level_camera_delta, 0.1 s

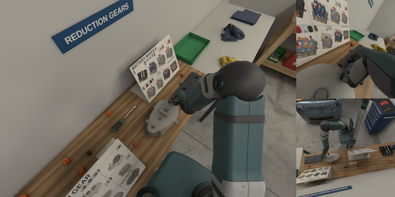R 171 769 444, -31 94 16, 39 -3 92, 0, tips 16 35 107, 19 56 109, 6 45 63. Base. Head 38 59. Camera 841, 0 86 51, 100 0 0

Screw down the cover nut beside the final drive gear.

R499502500503508507500t504518489i504482487m500500500 B500500500
